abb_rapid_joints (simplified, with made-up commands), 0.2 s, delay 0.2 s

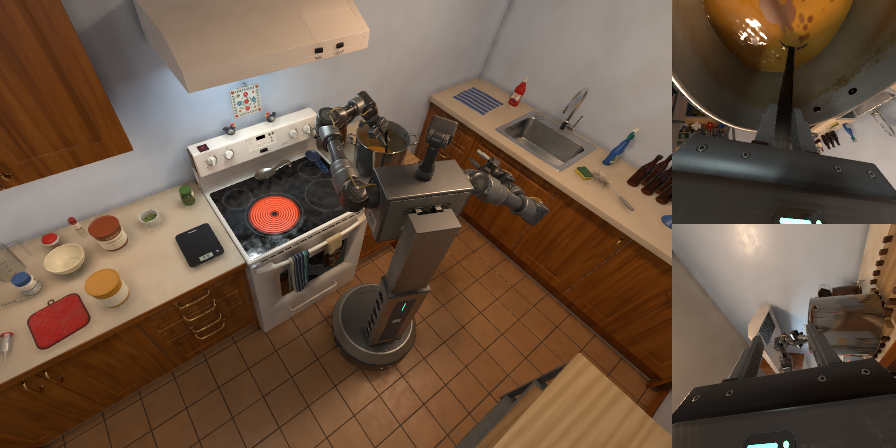R joints -38 61 21 95 15 59 -21, 419 -533 1174, 70 64 32, 28 16 -95, 60. L joints 104 10 -94 78 -58 31 25, 555 -58 1215, -14 -56 -82, 59 -71 39, 21. Torso joints 865. Base. Camera -791 603 2302, 60 -20 -78, -22 -97 7
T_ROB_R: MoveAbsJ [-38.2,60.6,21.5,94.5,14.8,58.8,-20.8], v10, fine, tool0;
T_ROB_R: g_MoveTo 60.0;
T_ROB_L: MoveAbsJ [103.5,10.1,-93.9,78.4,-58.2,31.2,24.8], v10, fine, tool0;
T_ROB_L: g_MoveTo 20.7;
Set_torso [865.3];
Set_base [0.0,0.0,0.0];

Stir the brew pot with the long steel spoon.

T_ROB_R: MoveAbsJ [-38.4,60.5,21.6,94.5,14.8,58.9,-20.8], v10, fine, tool0;
T_ROB_L: MoveAbsJ [108.2,10.1,-98.7,77.8,-62.0,23.8,23.1], v200, fine, tool0;
T_ROB_L: g_MoveTo 0.0;
